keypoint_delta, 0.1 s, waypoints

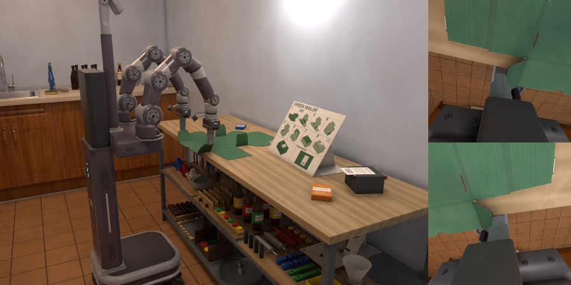R -23 531 1837, -3 100 -3, 48 -1 -88, 0. L -193 532 2147, -3 100 -1, 48 0 -88, 0. Base. Camera 602, 0 28 96, 100 1 0

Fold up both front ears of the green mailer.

R507504489501501503501501503 L496504514503501501503501501 B500500500
